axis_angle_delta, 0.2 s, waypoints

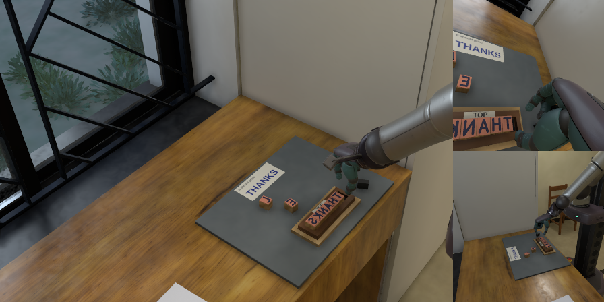R 409 63 79, 4 -2 -100, 81 -59 4, 21, tips 15 22 124, 15 72 125, 7 43 73, -10 41 64, -22 39 58. Camera -25 982 1040, 49 -58 -65, -79 -61 -6

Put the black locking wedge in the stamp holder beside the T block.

position: -0.4 -1.8 0.0; rotation: 0.00 0.00 -1.00 29.5; thumb: 0.0 0.0 0.0; index: 0.0 0.0 0.0; middle: 0.0 0.0 0.1; ring: 0.0 0.0 0.0; little: 0.0 0.0 0.0
